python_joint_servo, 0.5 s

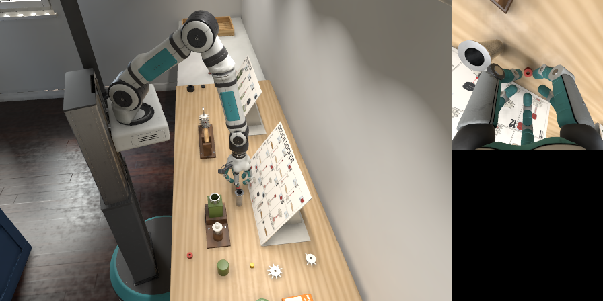R joints 28 45 123 0 12 -88, 416 -188 62, 0 0 -100, 51 86 0, 42, tips 0 -29 146, 27 -9 147, 17 24 147, -17 23 147, -27 -9 147. Torso joints 872. Base. Camera 71 -1038 1059, 24 70 -67, 94 -34 -2
arm.servo_j([0.487, 0.786, 2.142, 0.001, 0.213, -1.529])
arm.gripper.move(0.042)
arm.move_thumb(0.000, -0.029, 0.146)
arm.move_index(0.027, -0.009, 0.147)
arm.move_middle(0.017, 0.024, 0.147)
arm.move_ring(-0.017, 0.023, 0.147)
arm.move_little(-0.027, -0.009, 0.147)
torso.move(0.872)
base.move(0.000, 0.000, 0.000)

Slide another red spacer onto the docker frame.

arm.servo_j([0.483, 0.796, 2.141, -0.012, 0.203, -1.511])
arm.move_middle(0.017, 0.023, 0.147)
